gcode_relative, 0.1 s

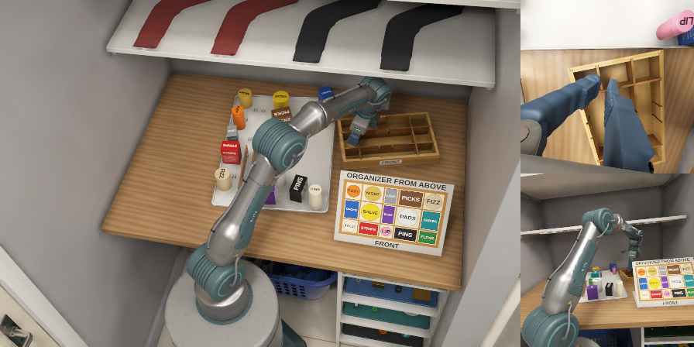R 601 -275 84, 8 21 -98, 99 -16 4, 12. Base. Camera -626 -467 1526, 56 25 -79, 29 -95 -9

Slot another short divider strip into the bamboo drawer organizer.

G91 G1 X-10.2 Y24.6 Z-0.2 A-0.9 B-0.1 C7.7 S12.0
